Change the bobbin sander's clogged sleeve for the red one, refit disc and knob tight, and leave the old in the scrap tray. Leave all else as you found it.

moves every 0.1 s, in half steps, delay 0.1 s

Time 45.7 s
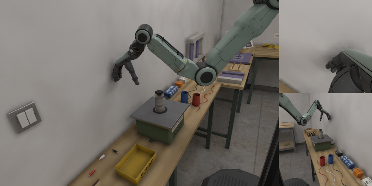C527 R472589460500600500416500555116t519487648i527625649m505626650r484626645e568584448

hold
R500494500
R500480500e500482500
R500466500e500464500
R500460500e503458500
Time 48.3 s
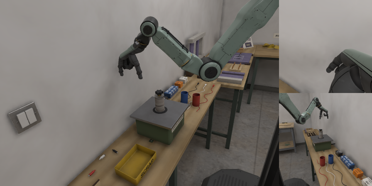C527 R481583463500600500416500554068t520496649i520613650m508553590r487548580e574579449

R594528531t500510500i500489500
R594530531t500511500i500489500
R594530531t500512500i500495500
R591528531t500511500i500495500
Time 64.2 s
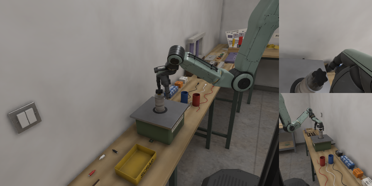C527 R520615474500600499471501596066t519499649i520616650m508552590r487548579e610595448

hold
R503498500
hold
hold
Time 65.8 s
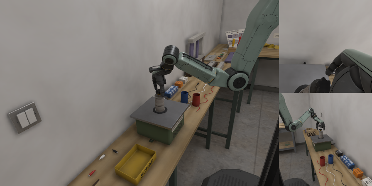C527 R516615475500600500471500596050t519509649i519603650m508552590r487548579e607594448

Rt500510500i500489500
Rt500510500i500489500
Rt500509500i500489500
Rt500509500i501489500
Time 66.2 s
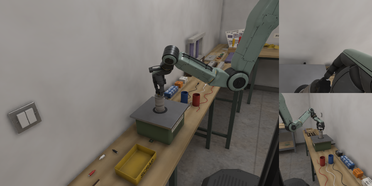C527 R516615475500600500471500596031t519521649i519589650m508552590r487548579e607594448

Rt500509500i500494500
Rt500510500i500499500
Rt501503499i501492498m500500499
Rt502512497i503482496m500500497r500500497
Rt502520494i504473492m500500496r500500496
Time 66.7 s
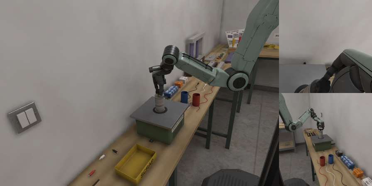C527 R516615475500600500471500596021t519529649i520585650m508552589r487548579e607594448

Rt502522494i504473492m500500496
R500498497500492500500t502525493i504472492m500500496r500500497
R500498497500462500500m500500496r500500497
R501498499500432500500m500500496r500500497
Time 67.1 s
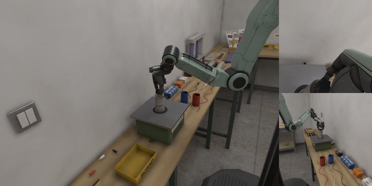C527 R516615475500600500468500595020t519529648i520582650m508552584r487548575e607595448

R503498500500422500500m500500496r500501497
R503498500499422501500m500500496r500501497
R501498499499424501500
R503498500499428501500m500501497r500501497
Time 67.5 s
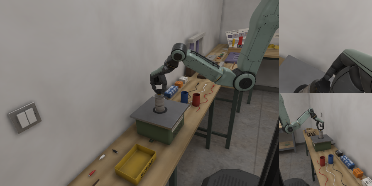C527 R516615475500600500424500565020t520529649i520582650m508553579r487549571e617597450

R503496500499428501500
R503496500500428500500
R503496500500428500500m500501499r500502499
R501496501497428500500
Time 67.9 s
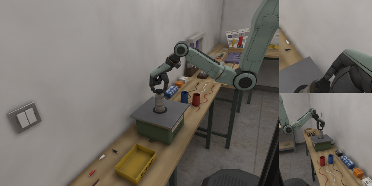C527 R516615475500600501401500516020t520529649i520582650m508553576r487550568e619597453

R501496501497426500500
R503496503500422500500
R503496503500418500500
R501496501499412499500
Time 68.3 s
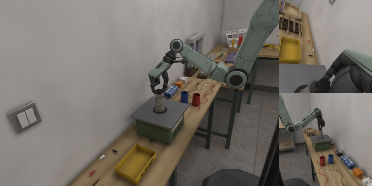C527 R516614475500600501408500461021t520529649i520582650m508554576r487552568e612595459

R500494503499424499500
R500492503499458499500
R501492501
hold
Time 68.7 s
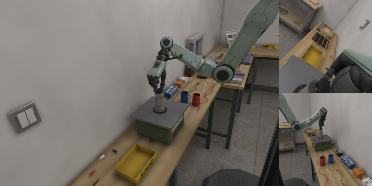C527 R516614476500600500438500422021t520528649i520582650m508554576r487552568e600591466

R501498499500500500500
R500500500
hold
hold
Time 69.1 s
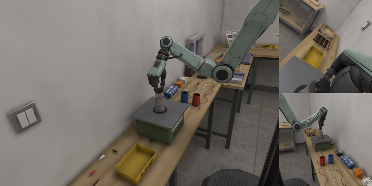C527 R516613475500600500439500421021t520528649i520582650m508554576r487552568e600591466

hold
R503498500
hold
hold
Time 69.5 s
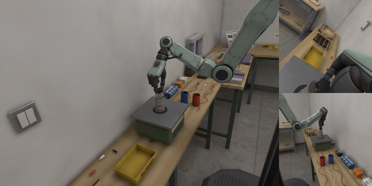C527 R516613476500600500439500421021t520528649i520582650m508554576r487552568e600591466

hold
R490492512500506500500
R480486529500514500500
R465488551500524500500t500525493
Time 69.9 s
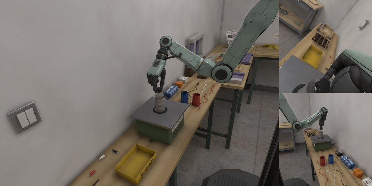C527 R515612477500600500436500423021t520528649i520582650m508554576r487552568e599590467

R452500566500532500500
R452524566500532500500
R459550556501526501500
R476578533501516501500
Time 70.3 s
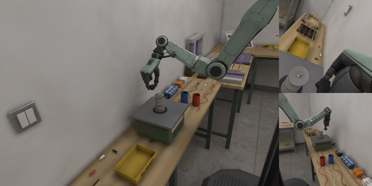C527 R505615491501600499421500439021t518528648i520582650m508554576r487552568e595588472

R493598510
R501598499
R503586497
R501562499
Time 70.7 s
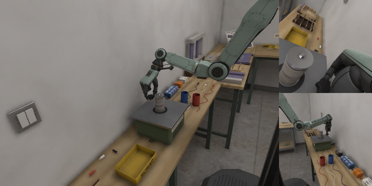C527 R503634493501600499418500443021t518528648i520582650m508554576r487552568e597589471

R500538500
R500516500
hold
Rt503525493
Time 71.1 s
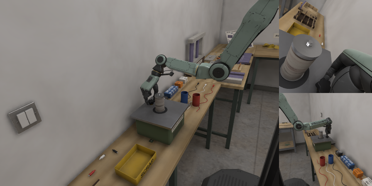C527 R503641493500600500418500442021t518528648i520582650m508554576r487552568e598589470

hold
Rt502519496i503479494
Rt500506499i501493499
Rt499500500i500501500
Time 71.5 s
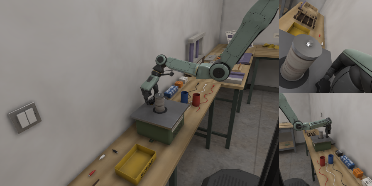C527 R503641493500600500418500443021t518528649i520582650m508554576r487552568e598589470

Rt500499500
Ri500501500
Rt500499500
Rt500498500i500502500
Rt501494499i500508499m500499504r500498503
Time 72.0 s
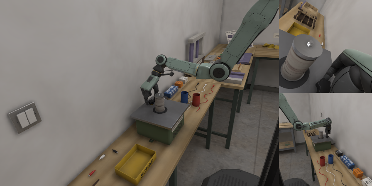C527 R503641493500600500418500443025t518526649i520584651m508554576r487552568e598589470

Rt501491500i499511499m500498508r500497507
Rt501490500i500511499m500498509r500497508
Rt501489500i500509500m500499508r500498507
Rt500491500i500507500m500500506r500499505
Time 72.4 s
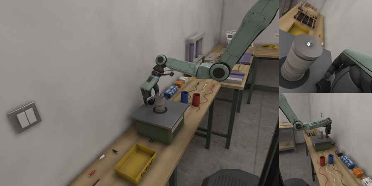C527 R503642493500600500418500443037t519517649i519594650m508552583r487549574e598589470

Rt500495500
Rt500499500r500500502
hold
hold
R500496500
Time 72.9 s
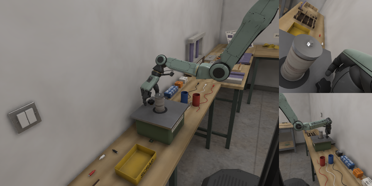C527 R503642493500600500418500443048t519510648i519601650m508552589r487548579e598589470

R500480500m500500501
R501458499
R504434496
R508420488
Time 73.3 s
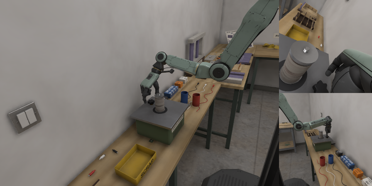C527 R504635493500600500418500443048t519510648i519601650m508552590r487548579e598589470

R523430466
R538452444
R544476438
R541492444
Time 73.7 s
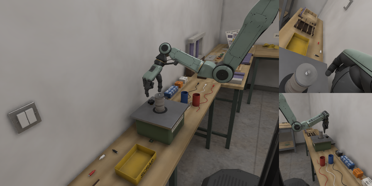C527 R509622485500600500418500443048t519510648i519601650m508552590r487548579e601591467

R533502453
R523502466
R512500481
hold
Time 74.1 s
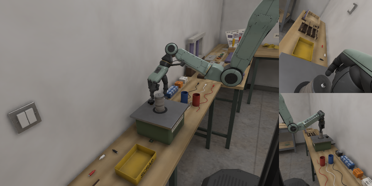C527 R516621475500600500418500443048t519510648i519601650m508552590r487548579e609594461

hold
hold
Rt500505500i500496500
Rt500508500i500493500
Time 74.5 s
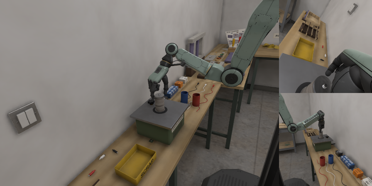C527 R516621475500600500418500443048t519510648i519601650m508552590r487548579e609594461

Rt500511500i500490500
Rt500511500i500489500
Rt500501500i500498500
Rt501507499i501492499m500500498r500501498
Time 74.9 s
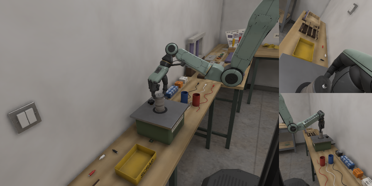C527 R516621475500600500418500443031t519522649i519590650m508552590r487548579e609594461

Rt501514498i502486498m500499496r500500496
Rt502519497i503481497
R500492500t501517497m500500496r500500496
R500476500t501519496i502481496m500500496r500500497
R491468514m500500496r500500497
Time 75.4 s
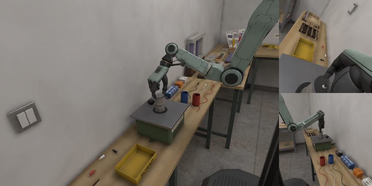C527 R516621475500600500418500443028t520523648i520588650m508551586r487548575e609594461

R474476537m500500496r500501497
R456488565m500500496r500501497
R446500580
R452526572m500500497r500501497
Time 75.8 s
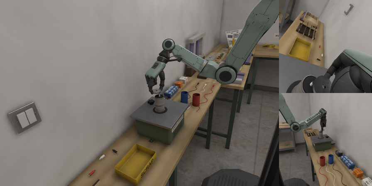C527 R511616482500600500418500442028t520523648i519588650m508552580r487549571e602591466

R471562545
R488582519m500501498
R498584504m500502498r500502499
R501570499
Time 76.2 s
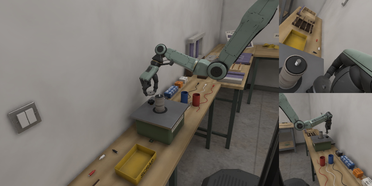C527 R503628494501600499418500442028t519523648i519588650m508552577r487550568e596588472

R501548499
R501524499
R501508499
hold
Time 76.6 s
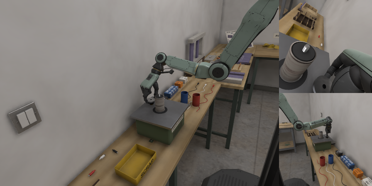C527 R503638494500600500418500442029t519523648i519588650m508554576r487552568e598589471

hold
Rt501509499i502490499
Rt501500500i500500501
Rt500499500i500501500
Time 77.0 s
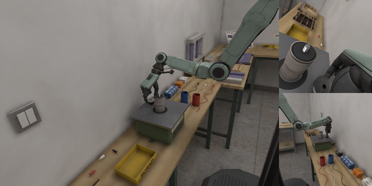C527 R503638494500600500418500443029t519523648i519588650m508554576r487552568e598589470

hold
R501504499t500499500i500500499
Ri500501500
Rt500495500i500505500m500500501r500500501
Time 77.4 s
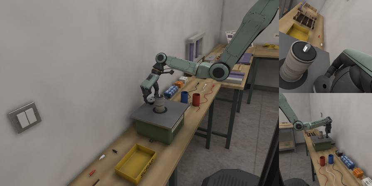C527 R503639494500600500418500443032t519521648i519590650m508554576r487552568e598589470

Rt500491500i500510500m500499506r500498505
Rt500493500i500507500m500500507r500497508
Rm500500507r500497508
Rm500500507r500499506
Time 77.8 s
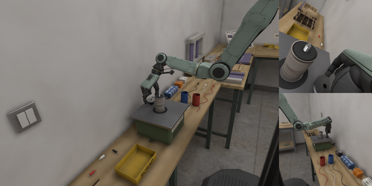C527 R504639494500600500418500443043t519514648i519598650m508553581r487550572e598589470

Rm500499506r500499504
R500490500
R500472500m500500502
R500460500r500500501
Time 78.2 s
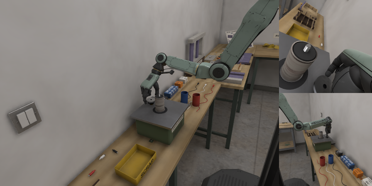C527 R504638494500600500418500442044t519513648i519599650m508552588r487548579e598589470

R500460500
R500472500
R500486500
hold
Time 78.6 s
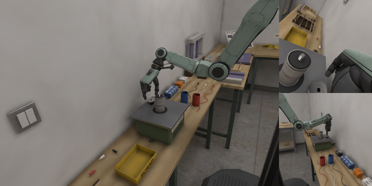C527 R504630494500600500418500443044t519513648i519599650m508553589r487548580e597589471

hold
hold
Ri501501500m499500501
Rt500494501i503508501m499501514
Rt500485502i506515502m498517541
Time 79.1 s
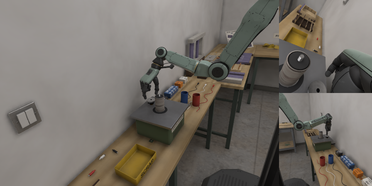C527 R504630494500600500418500443044t519513648i520599650m508553590r487548580e597589471

Rt500478500i509522500m499543555
Rt500481498i507514499m501568543
Ri506510498m502551520
Rm502530503
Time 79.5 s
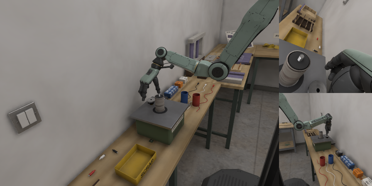C527 R504630494500600500418500443104t519490648i529621650m507605649r487548580e597589471

Rm501512500
Rt500499500
R505500493t500503501i500495501m500494500
R515500478t500507501i500491501m500489500
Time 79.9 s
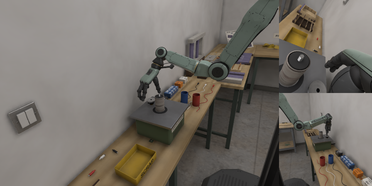C527 R504630494500600500418500443116t519487648i531625649m508625650r487548580e597589471

R526500463t500510501i500489500m500489500
R532502452t500510500i500490499m500491500
R535500449t500510500i500490500m500491500
R535500449t500510500i500490500m500489500
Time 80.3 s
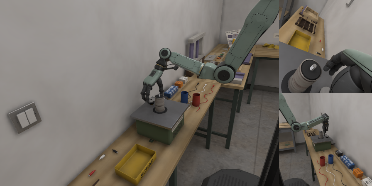C527 R509630485500600500418500443093t519499649i531611650m508610650r487548580e603592466

R529500455t500511500i500494500m500495500
R524502464t500509500i500496500m500495500
R517502477t500503500i500496500m500497500
R507500490t500498500i500499500m500499500
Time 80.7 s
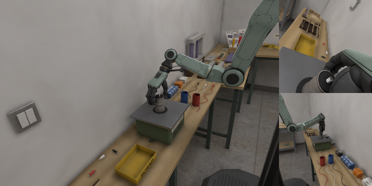C527 R515630476500600500418500443073t519511649i531603650m508602650r487548580e611595460

Rt500504500i500497500m500498500r500500499
R499500501t500501500i500499500m500499500r500501500
Rr500501500
Rt500508500i500495500m500495499r500500498
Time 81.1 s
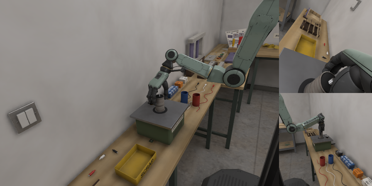C527 R516630475500600500418500443069t519512649i531600650m508600650r487549579e612595459

Rt500501500i500498500m500498500r500499500
Rt500504500i500496500m500496500
Rt500504500i500494500m500494500
Rt500508500i500491500m500490500
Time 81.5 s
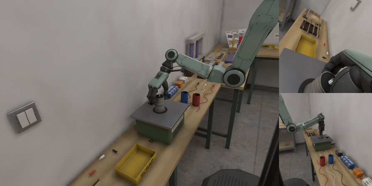C527 R516630475500600500418500443062t519516649i531596650m508596650r487548579e612595460

Rt500510500i500489500m500489500
Rt500511500i500489500m500489500
Rt500504499i500498499m500498499
Rt501515497i499494498m500494497r500501497
Rt502527493i498489497m499489495r500500496
